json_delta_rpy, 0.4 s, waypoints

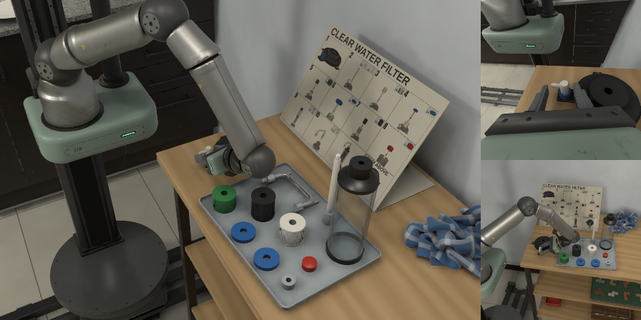R 341 262 40, -86 -15 -49, -18 98 1, 49. Base. Camera 1289 -148 906, -67 35 -65, 47 88 0

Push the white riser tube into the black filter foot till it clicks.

{"arm": {"position": {"x": 90.9, "y": 29.2, "z": 56.6}, "rotation": {"roll": 9.0, "pitch": -15.8, "yaw": 0.4}, "grip": 0.42}, "base": {"forward": 0.0, "left": 0.1, "turn_left": 0.0}}
